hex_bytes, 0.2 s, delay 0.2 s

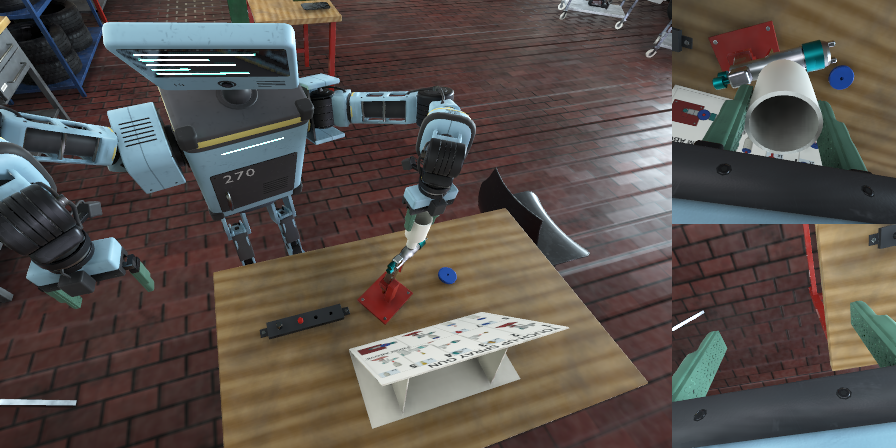R -384 538 263, 0 100 1, 96 0 29, 110. L 233 620 507, 0 100 0, 94 -1 34, 54. Base. Camera 907, 3 78 62, 100 -3 0

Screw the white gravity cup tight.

8008008008008008000007FA7FE8007FE7FF816997800800800
